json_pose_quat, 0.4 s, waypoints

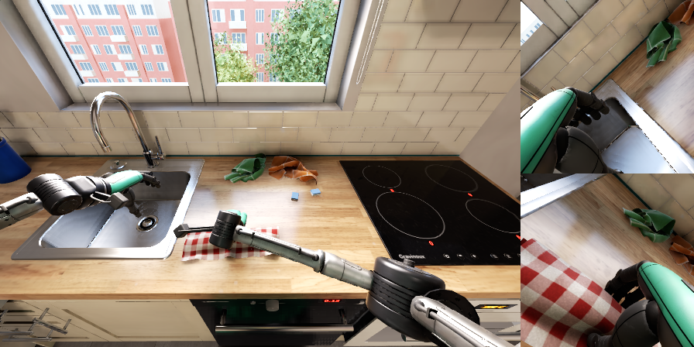R 438 96 171, 1 1 -100, 100 7 1, 46, tips 15 14 124, 21 75 125, 4 75 125, -13 72 122, -27 73 110. L 489 333 290, 25 -5 -97, -95 21 -25, 84, tips 15 2 125, 21 -96 126, 4 -96 125, -13 -96 122, -27 -94 107. Base. Head 0 39. Camera 90 0 714, 77 0 -64, 0 -100 0
{"right": {"position": [0.438, 0.096, 0.171], "rotation": [0.003, 0.683, 0.731, 0.007], "gripper": 0.046, "thumb": [0.015, 0.014, 0.124], "index": [0.021, 0.075, 0.125], "middle": [0.004, 0.075, 0.125], "ring": [-0.013, 0.072, 0.122], "little": [-0.027, 0.073, 0.110]}, "left": {"position": [0.489, 0.333, 0.290], "rotation": [0.081, -0.622, 0.773, -0.098], "gripper": 0.084, "thumb": [0.015, 0.002, 0.125], "index": [0.021, -0.096, 0.126], "middle": [0.004, -0.096, 0.125], "ring": [-0.013, -0.096, 0.122], "little": [-0.027, -0.094, 0.107]}, "base": [0.000, 0.000, 0.000], "head": [0.001, 0.680]}

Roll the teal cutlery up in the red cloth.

{"right": {"position": [0.438, 0.096, 0.170], "rotation": [0.003, 0.683, 0.730, 0.007], "gripper": 0.025, "thumb": [0.015, 0.023, 0.124], "index": [0.021, 0.069, 0.125], "middle": [0.004, 0.071, 0.125], "ring": [-0.013, 0.068, 0.122], "little": [-0.027, 0.070, 0.110]}, "left": {"position": [0.490, 0.333, 0.290], "gripper": 0.083, "ring": [-0.014, -0.096, 0.122], "little": [-0.028, -0.097, 0.106]}, "head": [0.003, 0.681]}
